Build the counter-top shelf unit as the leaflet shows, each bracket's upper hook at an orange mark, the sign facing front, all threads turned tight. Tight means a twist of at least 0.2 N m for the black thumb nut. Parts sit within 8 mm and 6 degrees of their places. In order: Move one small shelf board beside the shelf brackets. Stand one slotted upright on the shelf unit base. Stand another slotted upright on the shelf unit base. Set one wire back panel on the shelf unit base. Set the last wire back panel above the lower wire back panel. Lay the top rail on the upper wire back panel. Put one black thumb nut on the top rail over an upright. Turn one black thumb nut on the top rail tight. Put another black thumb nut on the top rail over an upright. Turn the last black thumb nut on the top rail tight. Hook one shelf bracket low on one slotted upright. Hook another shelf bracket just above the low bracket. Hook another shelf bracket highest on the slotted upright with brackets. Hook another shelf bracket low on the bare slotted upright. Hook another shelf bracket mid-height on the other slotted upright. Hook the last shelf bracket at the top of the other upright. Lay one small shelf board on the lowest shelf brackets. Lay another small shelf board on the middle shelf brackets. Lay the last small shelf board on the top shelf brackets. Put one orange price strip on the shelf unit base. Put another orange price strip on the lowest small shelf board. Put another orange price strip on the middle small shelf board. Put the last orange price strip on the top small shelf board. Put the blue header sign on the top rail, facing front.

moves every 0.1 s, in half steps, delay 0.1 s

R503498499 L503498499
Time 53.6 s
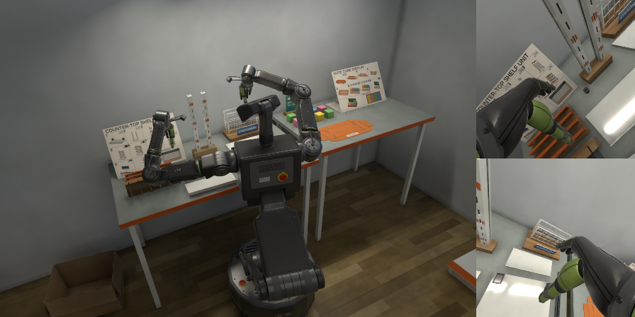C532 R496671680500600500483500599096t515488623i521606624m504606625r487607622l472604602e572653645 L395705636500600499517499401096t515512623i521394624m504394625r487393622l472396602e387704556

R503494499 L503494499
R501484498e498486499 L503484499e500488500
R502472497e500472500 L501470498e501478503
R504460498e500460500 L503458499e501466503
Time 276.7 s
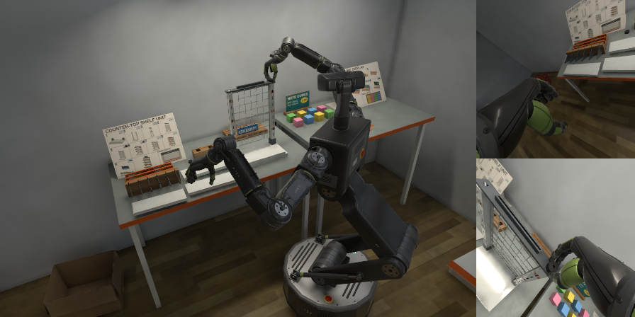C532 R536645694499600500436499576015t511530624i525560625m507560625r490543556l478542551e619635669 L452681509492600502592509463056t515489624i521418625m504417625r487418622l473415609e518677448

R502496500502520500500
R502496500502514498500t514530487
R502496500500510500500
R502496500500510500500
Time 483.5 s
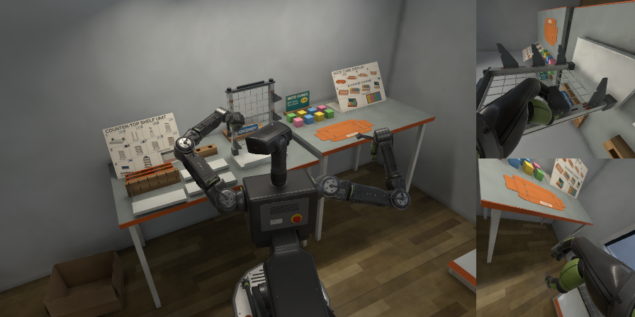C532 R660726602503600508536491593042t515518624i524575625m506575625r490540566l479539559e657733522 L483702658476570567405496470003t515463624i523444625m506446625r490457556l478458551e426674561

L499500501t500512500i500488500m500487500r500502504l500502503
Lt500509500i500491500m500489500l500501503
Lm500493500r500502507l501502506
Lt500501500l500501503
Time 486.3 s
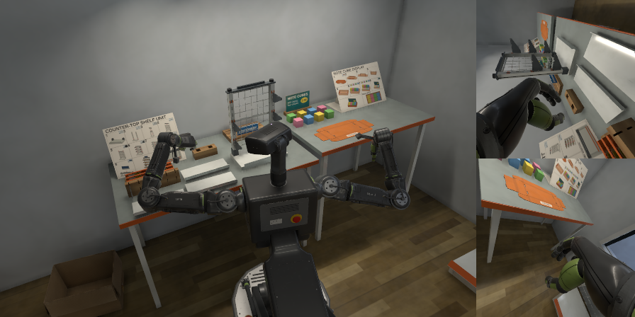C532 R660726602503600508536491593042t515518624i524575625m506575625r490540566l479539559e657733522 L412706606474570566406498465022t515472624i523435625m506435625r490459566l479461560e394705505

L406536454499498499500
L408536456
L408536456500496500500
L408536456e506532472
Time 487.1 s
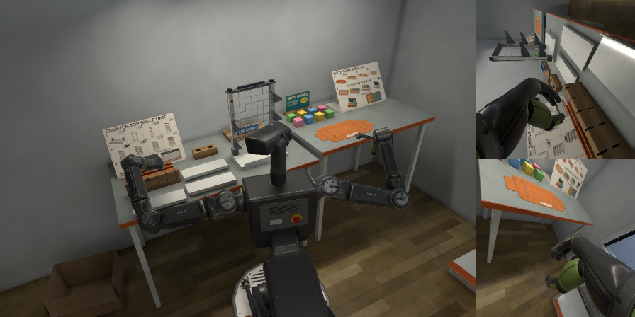C532 R660725602503600508536491593042t515518624i524575625m506575625r490540566l479539559e657733522 L372721585473571565408500462022t515472624i523435625m506435625r490459566l479461560e395718491

L408542456
L412544457499496501500
L417550460
L423552463
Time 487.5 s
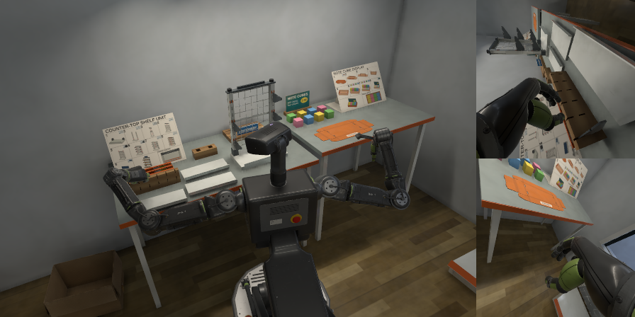C532 R660725602503600509536491593042t515518624i524575625m506575625r490540566l479539559e657733522 L353732576472571565408500460022t515472624i523435625m506435625r490459566l479461560e395718491

L440548472500498500500
L459538481
L480520491499498501500
hold
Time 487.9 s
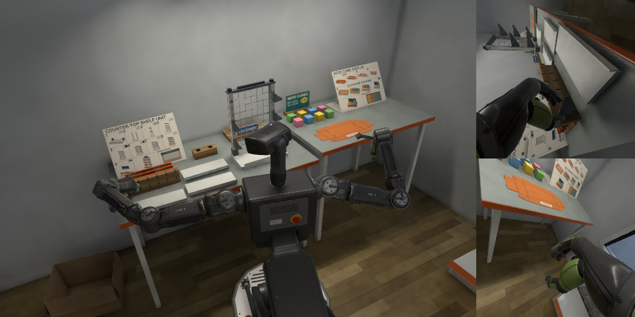C532 R660725602503600509536491593042t515518624i524575625m506575625r490540566l479539559e657733522 L345738572472571565408500460022t515472624i523435625m506435625r490459566l479461560e395716493

hold
hold
hold
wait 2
L504500504
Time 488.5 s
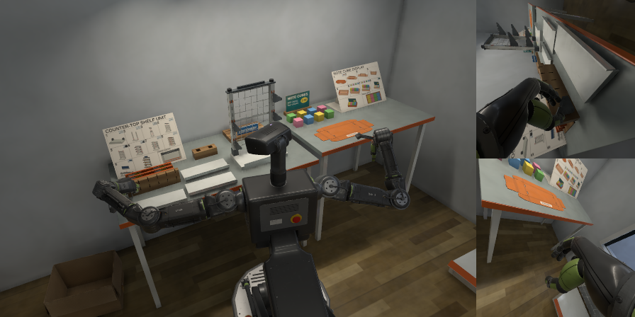C532 R660725602503600508536491593042t515518624i524575625m506575625r490540566l479539559e657733522 L345738572471571565409500459022t515472624i523435625m506435625r490459566l479461560e395716493

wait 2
L500498503
hold
L501500504
L498508513
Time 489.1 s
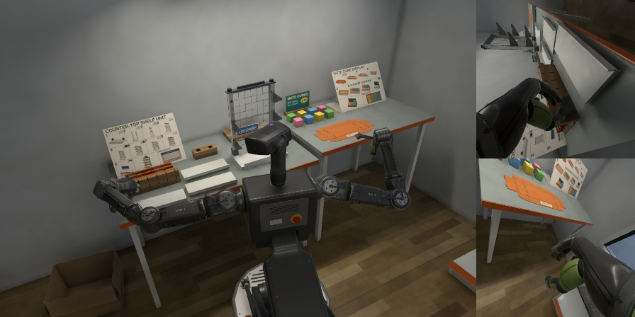C532 R660725602503600508536491593042t515518624i524575625m506575625r490540566l479539559e657733522 L346738572471571565409500459022t515472624i523435625m506435625r490459566l479461560e395716493

L492516524499502501500
L490522529
L491524531499502501500
L491520525
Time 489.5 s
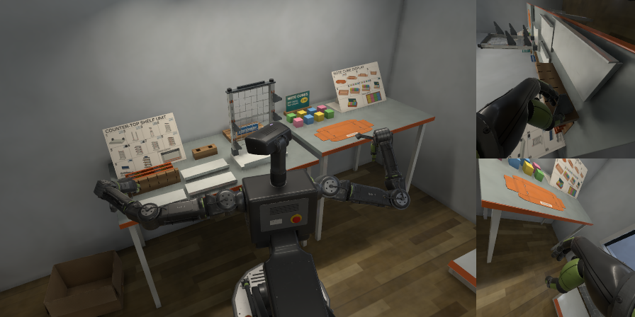C532 R660725602503600508536491593042t515518624i524575625m506575625r490540566l479539559e657733522 L344743578472571564408499461022t515472624i523435625m506435625r490459566l479461560e394713498

L494516520
L496510513
hold
hold
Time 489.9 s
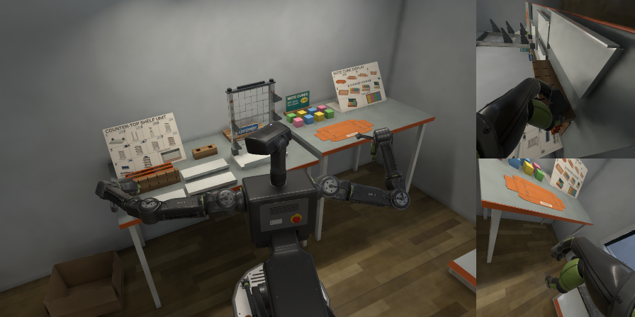C532 R660725602503600508536491593042t515518624i524575625m506575625r490540566l479539559e657733522 L343746580472571564408499461022t515472624i523435625m506435625r490459566l479461560e394711501

Lt500495500i500504500m500505500
Li500505500
Lt500495500m500505500
Lt500495500i500505500m500505500
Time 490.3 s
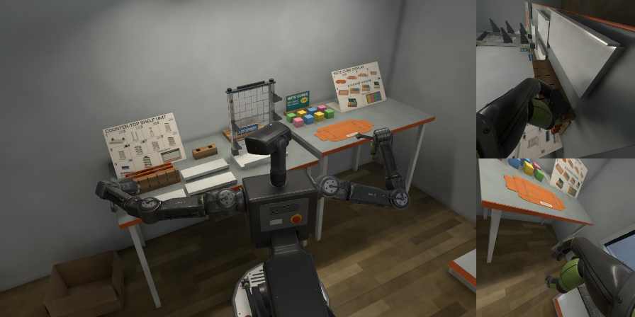C532 R660725602503600509536491593042t515518624i524575625m506575625r490540566l479539559e657733522 L343746580472571564408499461014t515468625i523438625m506439625r490459566l479461560e394711501

Lt500495500i500505500m500505500
Lt500495500i500505500m500505500
Lt500495500i500505500m500505500
Lt500495500i500505500m500505500
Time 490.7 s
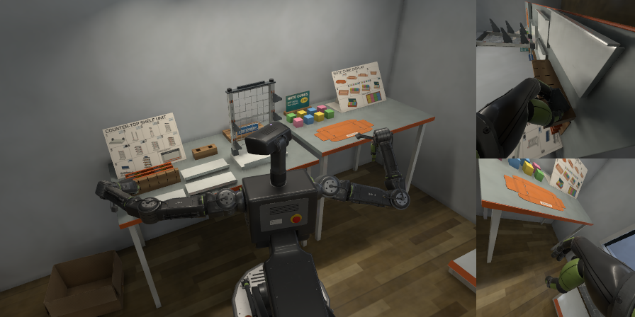C532 R660725602503600509536491593042t515518624i524575625m506575625r490540566l479539559e657733522 L343746580472571564408499461002t516462625i524444626m506445626r490459566l479461560e394711501

Lt499495500i500505500m500505500
Lt500496498i500502499m500502498
Lt501491496i499503498m499503497r500500498l500500498
L501490499t501487494i499504497m499505496r500500497l501500497
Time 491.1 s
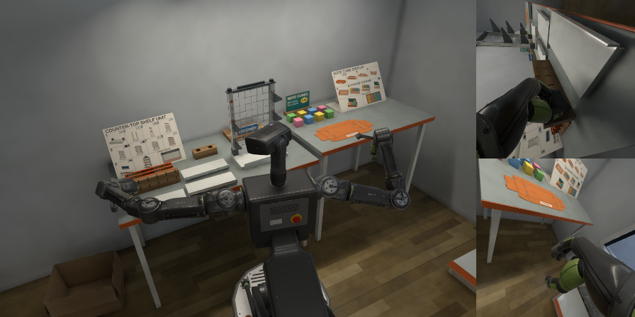C532 R660725602503600509536491593042t515518624i524575625m506575625r490540566l479539559e657733522 L343746580472571564408499461000t515461625i524447626m507446626r490459566l479461560e394711501

L504480493t501488496
L510478479r500500497l501499497
L520482466r500500497
L533476474i498505498l500500498
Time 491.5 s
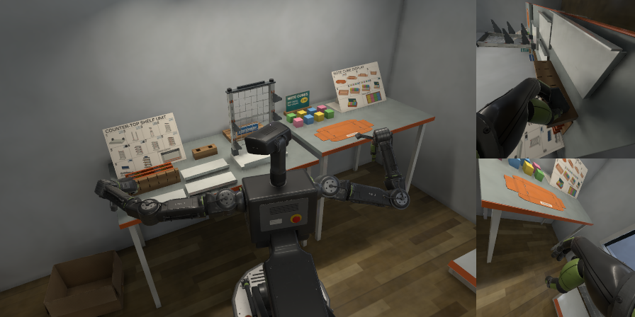C532 R660725602503600508536491593042t515518624i524575625m506575625r490540566l479539559e657733522 L344742577472571564408499461000t515460624i524446625m506446625r490459562l479461556e394714496

L547466491499502499500i498506498r500500497l500500498
L565456515e508526476
L581452536500500497500r500499497l500499498
L590450544500500497500
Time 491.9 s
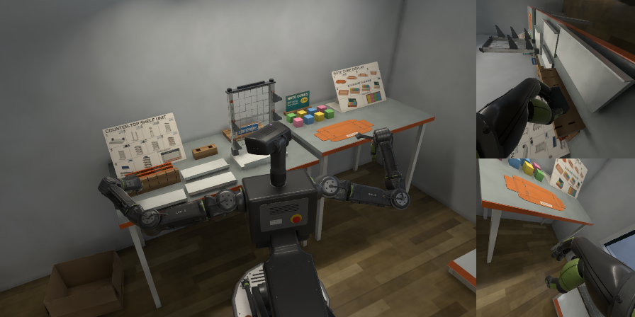C532 R660725602503600509536491593042t515518624i524575625m506575625r490540566l479539559e657733522 L356735577472571564408499461000t515460624i524446625m506446625r491460559l479460554e396720489

L590452544497502497500
L588452546r499499498l500499498
L588452546499500496500
L588452548
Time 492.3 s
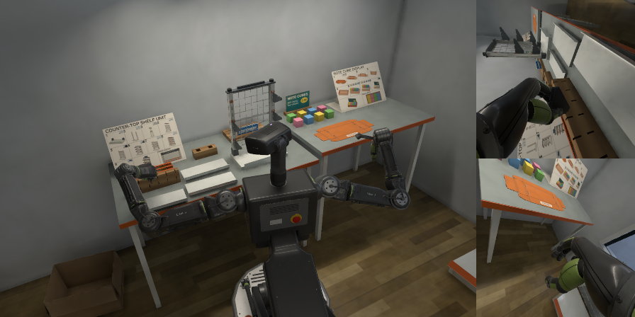C532 R660725602503600508536491593042t515518624i524575625m506575625r490540566l479539559e657733522 L375725586473573563408500461000t515460624i524446625m506446625r490458557l479459552e396718490

L587452550
L585452551500502497500
L585452551499502496500
L584452553
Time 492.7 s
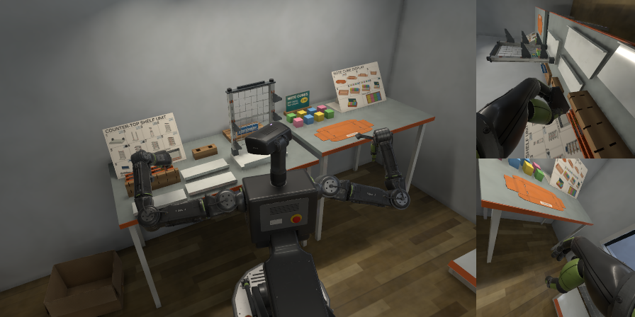C532 R660725602503600508536491593042t515518624i524575625m506575625r490540566l479539559e657733522 L397713598475574563408502461000t515460624i524446625m506446625r490458556l478459551e394712496

L584452553499500499500
L584452553499500499500
L584454553500500497500e503448552
L584452553499500496500
